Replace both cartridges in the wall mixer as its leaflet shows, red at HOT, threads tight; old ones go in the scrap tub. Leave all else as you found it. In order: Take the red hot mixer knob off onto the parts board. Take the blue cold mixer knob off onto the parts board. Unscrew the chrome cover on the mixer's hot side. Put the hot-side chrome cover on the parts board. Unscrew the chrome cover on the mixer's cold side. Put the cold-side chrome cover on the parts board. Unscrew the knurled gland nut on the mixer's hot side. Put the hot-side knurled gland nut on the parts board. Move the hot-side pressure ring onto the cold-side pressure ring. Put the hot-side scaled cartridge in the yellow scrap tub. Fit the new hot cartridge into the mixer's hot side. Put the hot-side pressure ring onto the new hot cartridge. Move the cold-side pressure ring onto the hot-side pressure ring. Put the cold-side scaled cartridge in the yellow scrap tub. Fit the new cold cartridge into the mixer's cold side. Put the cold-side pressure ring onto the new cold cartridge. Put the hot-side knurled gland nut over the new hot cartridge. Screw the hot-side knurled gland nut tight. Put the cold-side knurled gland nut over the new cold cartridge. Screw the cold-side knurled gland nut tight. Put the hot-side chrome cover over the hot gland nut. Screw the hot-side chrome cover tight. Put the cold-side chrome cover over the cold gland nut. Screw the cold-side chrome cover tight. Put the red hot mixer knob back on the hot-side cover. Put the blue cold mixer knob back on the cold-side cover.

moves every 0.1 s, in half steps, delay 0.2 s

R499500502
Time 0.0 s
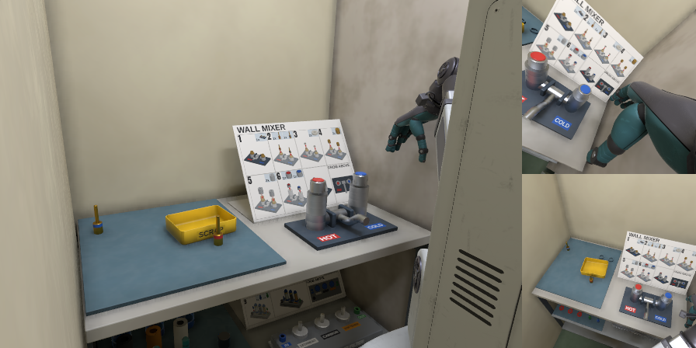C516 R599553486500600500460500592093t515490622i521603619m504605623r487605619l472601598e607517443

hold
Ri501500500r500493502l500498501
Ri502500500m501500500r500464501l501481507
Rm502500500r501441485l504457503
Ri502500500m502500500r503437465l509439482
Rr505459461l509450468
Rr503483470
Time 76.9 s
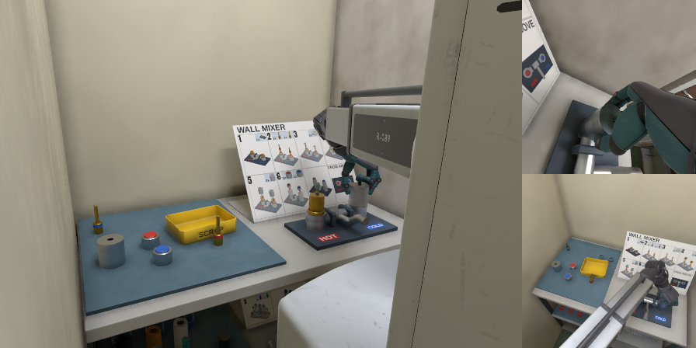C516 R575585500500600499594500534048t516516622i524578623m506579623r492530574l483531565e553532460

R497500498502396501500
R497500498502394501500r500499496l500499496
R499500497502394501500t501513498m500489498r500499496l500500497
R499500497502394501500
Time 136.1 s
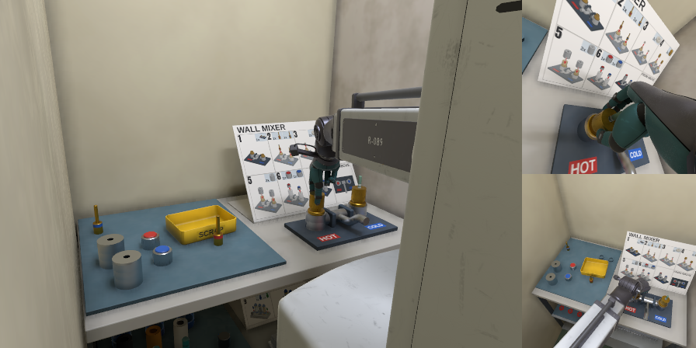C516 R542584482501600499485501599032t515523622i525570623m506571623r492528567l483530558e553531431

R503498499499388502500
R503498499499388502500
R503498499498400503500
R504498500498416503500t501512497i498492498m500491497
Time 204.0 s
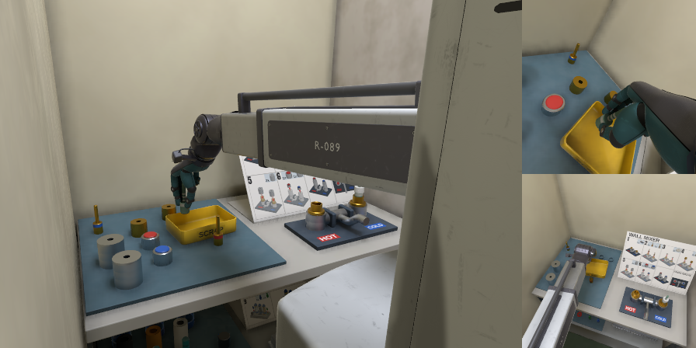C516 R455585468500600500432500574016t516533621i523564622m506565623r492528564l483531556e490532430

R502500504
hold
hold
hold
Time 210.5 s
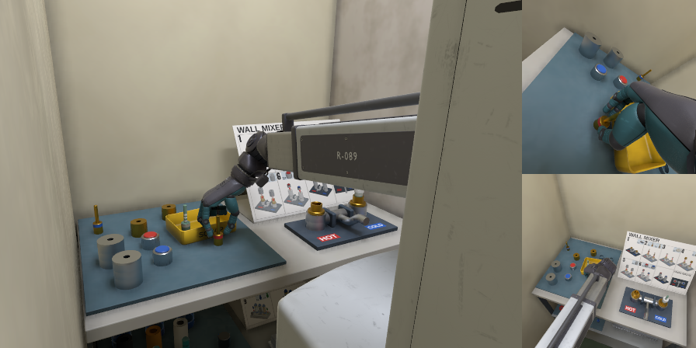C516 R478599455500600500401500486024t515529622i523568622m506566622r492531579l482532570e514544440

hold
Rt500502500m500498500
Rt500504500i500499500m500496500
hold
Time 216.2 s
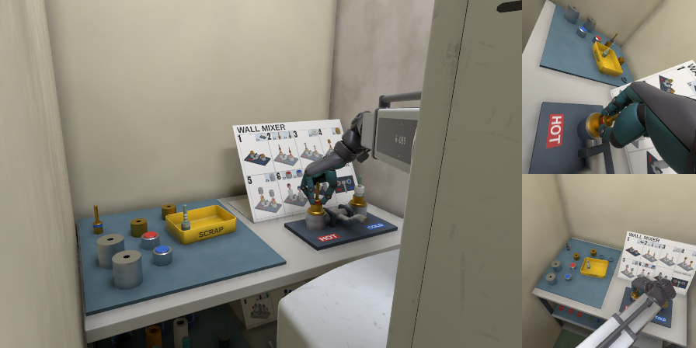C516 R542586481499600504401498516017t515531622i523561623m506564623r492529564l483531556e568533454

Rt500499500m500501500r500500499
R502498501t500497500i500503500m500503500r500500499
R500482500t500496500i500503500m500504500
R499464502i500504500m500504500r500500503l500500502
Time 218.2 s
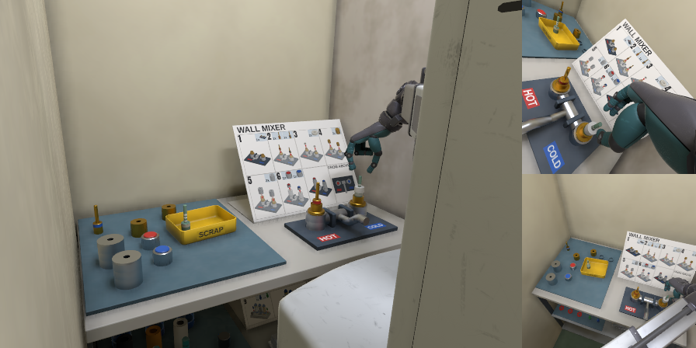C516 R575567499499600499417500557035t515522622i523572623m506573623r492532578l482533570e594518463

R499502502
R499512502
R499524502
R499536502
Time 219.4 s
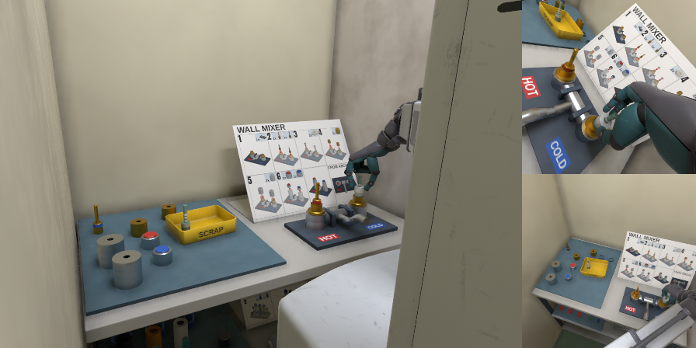C516 R575582499500600500417500556027t515527622i523570623m506568623r492532578l482533570e594530463

Rt500503499i500499500m500498499r500500499l501500500
R499500502t501505499m499496499r500499496l501499496
Rl502499496
Rr500499496l501499496
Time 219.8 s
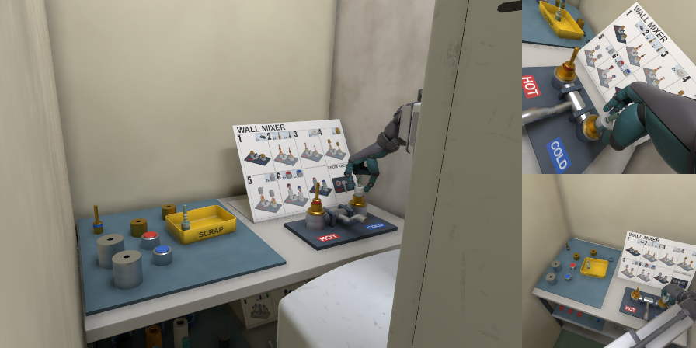C516 R575582499500600500417500556027t515527621i524571623m507567623r491532578l482532570e594530462

R499492502t500503499r500499496l501499496
R499476502t499503499i500499500m500497499r500499496
R500460500r500499496l501500497
R500450500r500499496
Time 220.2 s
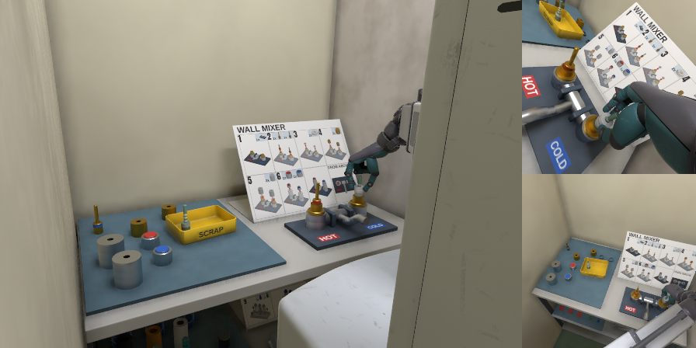C516 R575581499500600500417500557023t516530621i523569623m506566623r491530574l483531565e594529463

R494446499m500496499r500500496
R487448494
R469458486r500500497
R442476471
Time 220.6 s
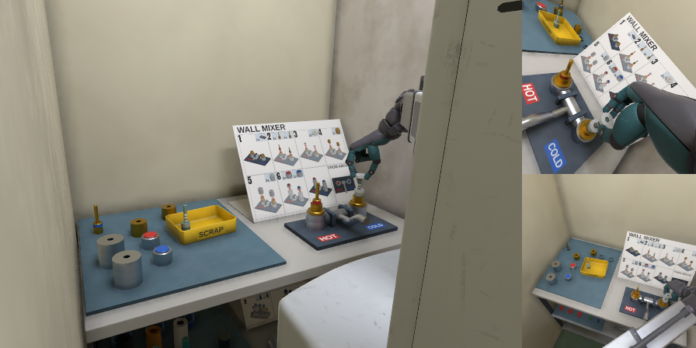C516 R575570499500600500418500557022t515530621i523568623m506566623r492529570l483531561e593519462

R419492459
R408506455
R406514454
R410516456
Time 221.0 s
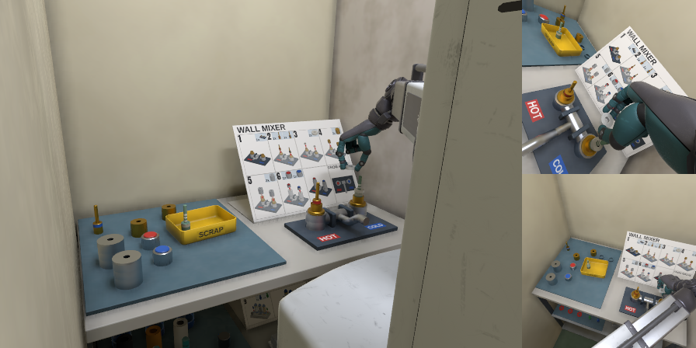C516 R564566493500600500418500557022t515529621i523568623m506566623r492529569l483531561e584516456

R424514463
R444510472
R467506484
R487502494
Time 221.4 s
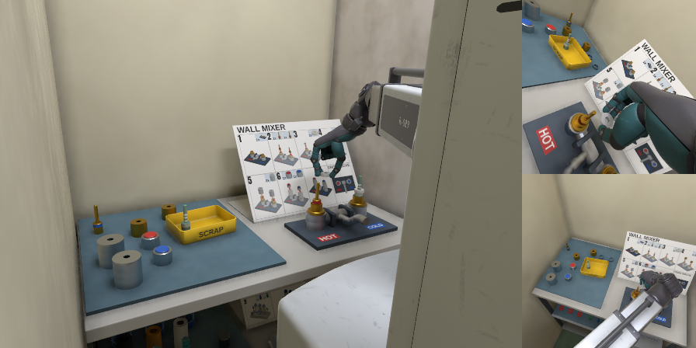C516 R546569484501600500418501557022t515529621i523568623m506566623r492529569l483531561e568518447

hold
Rt498503500
hold
R502506501
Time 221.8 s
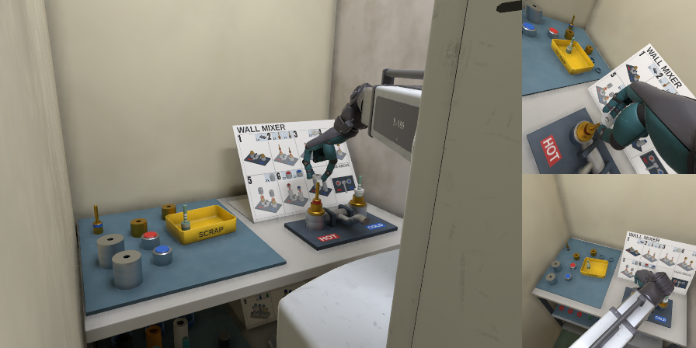C516 R542569482500600500418500557022t515529621i523568623m506566623r492529569l483531561e565519444

R504518498t500505499i500499500
R504530498
R502536501
R501536503
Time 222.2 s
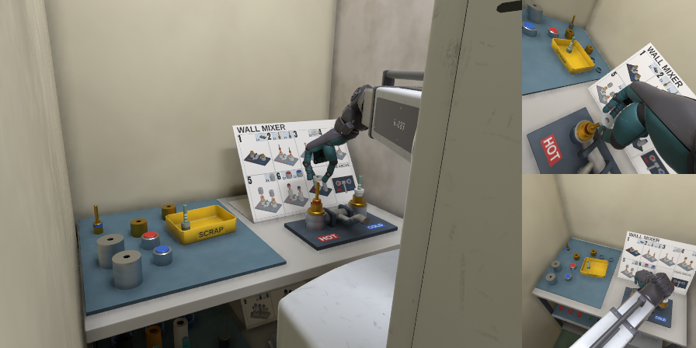C516 R542572481500600500417500556022t514529622i523568623m506566623r492529569l483531561e566522444

R500538500m500495499
R500534500
R499526502
R499520502
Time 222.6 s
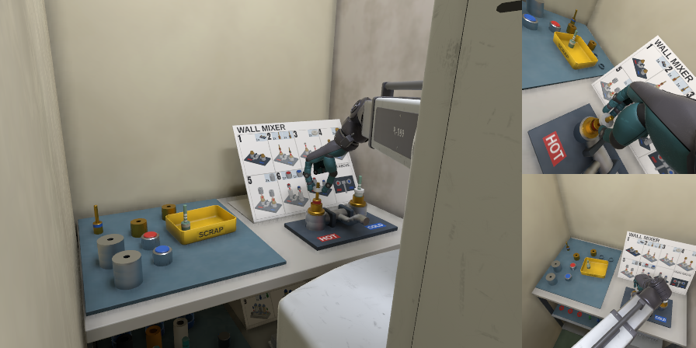C516 R542579481500600500417500556022t514530622i523567623m506566623r492529569l483531561e566528444

R499516502
R502512501
hold
hold
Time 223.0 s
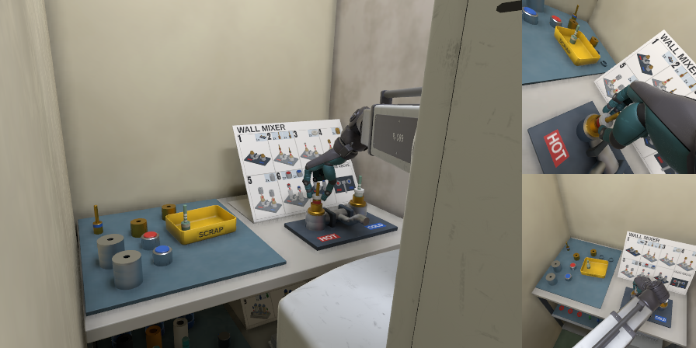C516 R542583481500600500417500556022t514530622i523567623m506566623r492529569l483531561e566531444

R499500502
hold
hold
hold
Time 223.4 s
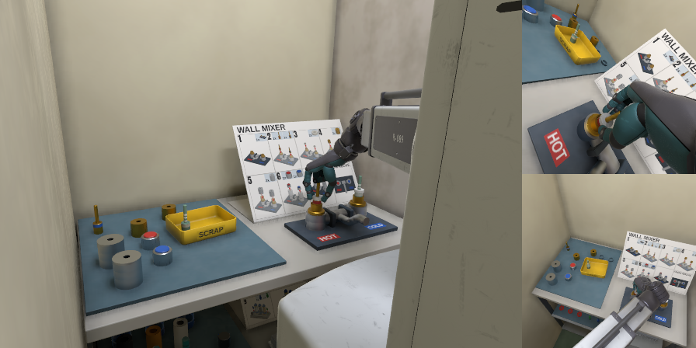C516 R542584481500600500417500556022t514530622i523567623m506566623r492529569l483531561e566531444

hold
R497502501
hold
R499500502
hold
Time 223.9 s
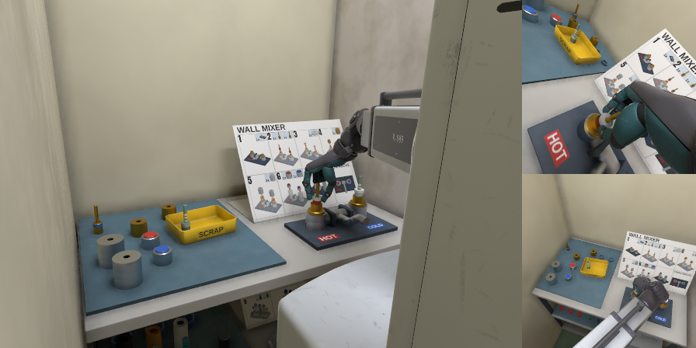C516 R542584481500600500417500556022t514530622i523567623m506566623r492529569l483531561e566531444

Rt500504499m500496499
Rt500501500m500499500r500500499l501500500
R499498502t500499500m500501500r500500501l501500500
Ri500501500r499500500l500500501
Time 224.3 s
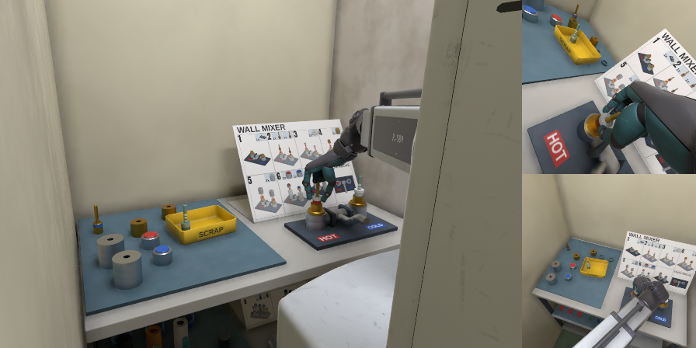C516 R542584481500600500417500556022t515529622i523567623m506566623r492529569l483531561e566531444

Rt500499500i500502500m500501500r500500499l500500501
Rt500499500m500501500r500500499
R500498500t500497500i500504500m500503500
R500484500t500496500i500504500m500504500
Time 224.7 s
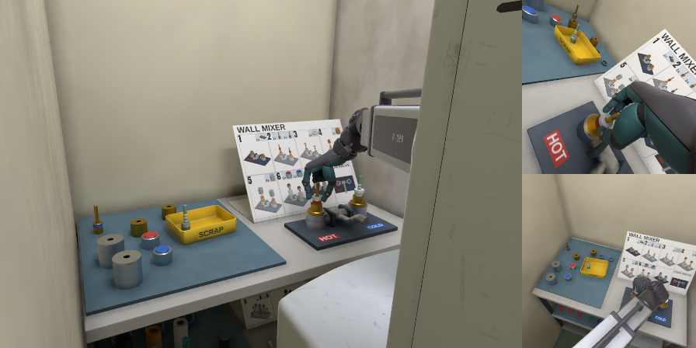C516 R542584481500600500417500556025t514528622i523568623m506567624r492529570l483531561e565531444

R502466501t500495500m500505499r500501503l500500502
R501444503r500500504l500501506
R501428503t501498500r500500505l500501505
R507432507r500500504l500501505
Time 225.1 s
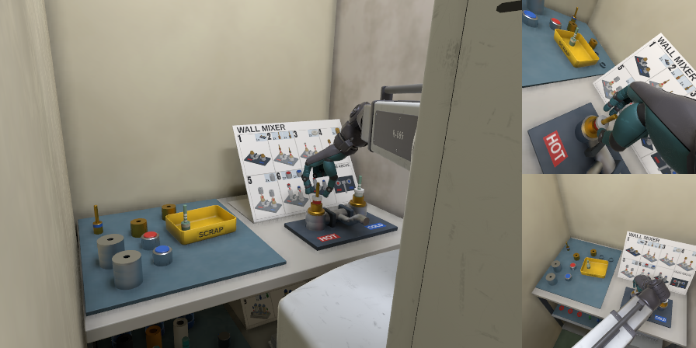C516 R542579481500600500418500557033t514524622i523572623m506572623r492530571l483530562e566528444

R520446513r500501503l500501504
R545468526
R569484540r499501502
R585500548l500501502
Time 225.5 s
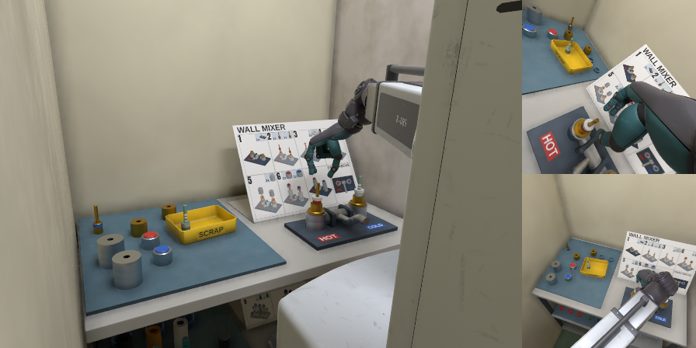C516 R547565484500600500417500556035t515523622i523573623m506573623r492530577l482532568e570516447

R591508551
R589514550
R582514546l500500501
R562510536
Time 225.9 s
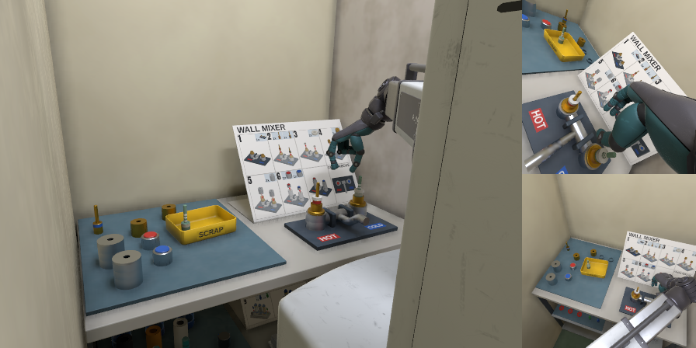C516 R565566494500600500417500556035t515523622i523573623m506573623r491531578l482532570e585516457

R542506524
R519502512
hold
hold
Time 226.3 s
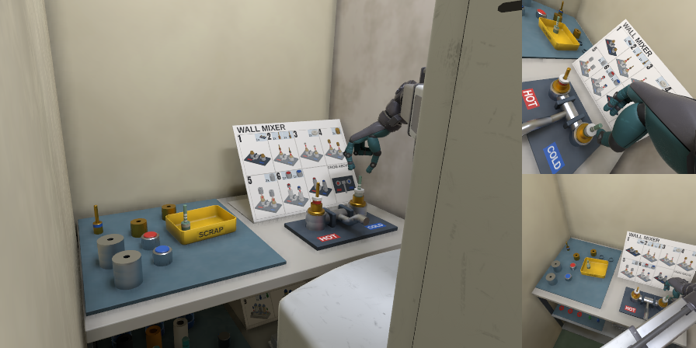C516 R575567499500600500417500556035t515523622i523573623m506573623r491531578l482532570e593518462

hold
R499510502
R499522502
R497532501
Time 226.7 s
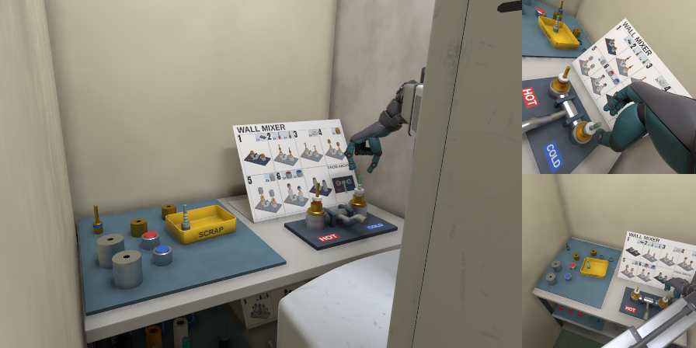C516 R575568499500600500417500556035t515523622i523573623m506573623r491531578l482532570e593518463

R498538499
R500542500
R499542502t500502500m500499500
R499538502t500504500i500497500m500496500
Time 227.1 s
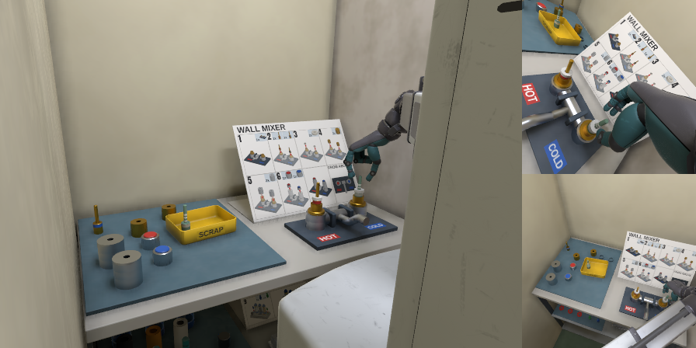C516 R575576499500600500417500556035t515523622i523573623m506573623r491531578l482532570e593525462

R499532502t500504500
R500526500m500496500
R499518502t499500500i500501500m500501500
R499508502t500505499i500499500m500498500r500500498l501500499
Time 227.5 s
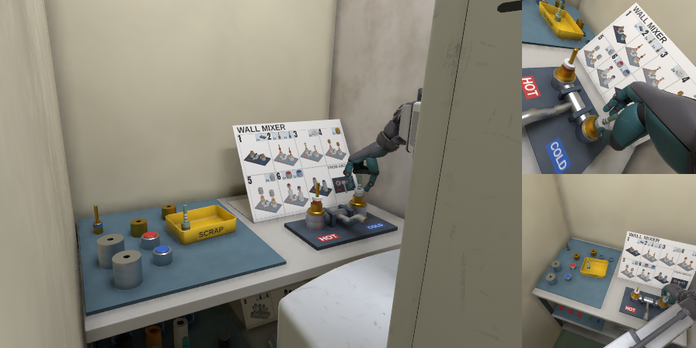C516 R575582499500600500417500556029t515526622i523570623m506570623r491531578l482532570e593529463

Rt500501500i500501500m500499500r500500499l500500501
Rt500502500i500497500m500497500
Rt500503500m500496500
Rt500504500m500496500
